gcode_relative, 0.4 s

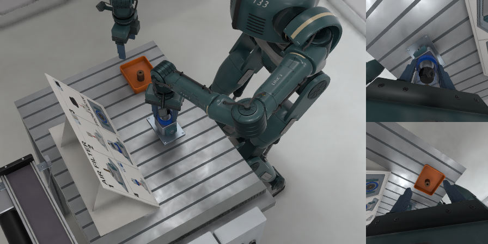R 439 -191 152, 0 0 -100, -73 -68 -1, 80. L 439 60 69, 0 0 -100, 69 -72 0, 51. Base. Camera 922 992 1575, -28 -48 -83, -87 50 0

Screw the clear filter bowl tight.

T2 G91 G1 X0.0 Y0.1 Z0.0 A-0.3 B-0.1 C-5.9 S37.7
